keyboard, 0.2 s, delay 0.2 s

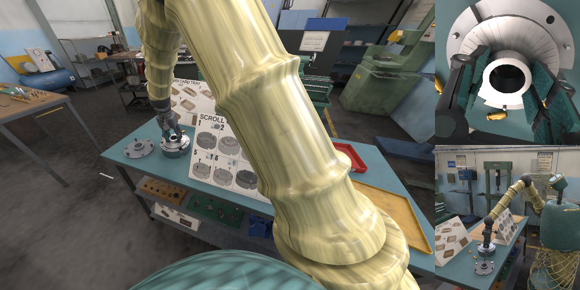R -233 468 619, 4 99 13, -100 3 8, 51. Base. Head -20 40. Camera 554, 0 64 76, 100 0 0

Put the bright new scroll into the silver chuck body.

> f1 x10
